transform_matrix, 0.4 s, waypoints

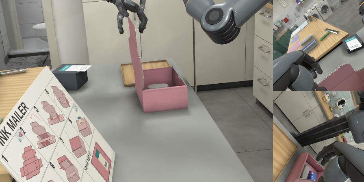R 558 -189 1004, 3 43 -90, -100 10 1, 58, tips 17 9 124, 27 84 124, 6 84 125, -16 85 121. L 547 -16 1100, 0 1 -100, -100 -9 0, 31, tips 17 -23 124, 26 -71 124, 6 -71 124, -15 -71 121. Base. Camera 555 1355 1321, 0 -94 -35, -100 3 -7
right matrix: -0.090 -0.995 0.033 0.558 -0.898 0.095 0.430 -0.189 -0.431 0.009 -0.902 1.004; gripper: 0.058; thumb: 0.017 0.009 0.124; index: 0.027 0.084 0.124; middle: 0.006 0.084 0.125; ring: -0.016 0.085 0.121
left matrix: 0.088 -0.996 0.001 0.547 -0.996 -0.088 0.012 -0.016 -0.011 -0.002 -1.000 1.100; gripper: 0.031; thumb: 0.017 -0.023 0.124; index: 0.026 -0.071 0.124; middle: 0.006 -0.071 0.124; ring: -0.015 -0.071 0.121
base: 0.000 0.000 0.000

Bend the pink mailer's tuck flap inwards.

right matrix: -0.080 -0.996 0.033 0.558 -0.899 0.087 0.429 -0.188 -0.430 0.005 -0.903 1.004; gripper: 0.060; thumb: 0.016 0.009 0.124
left matrix: 0.091 -0.996 0.004 0.547 -0.996 -0.091 0.009 -0.016 -0.009 -0.004 -1.000 1.101; gripper: 0.030; index: 0.025 -0.071 0.124; ring: -0.014 -0.071 0.121
base: 0.000 0.000 0.001
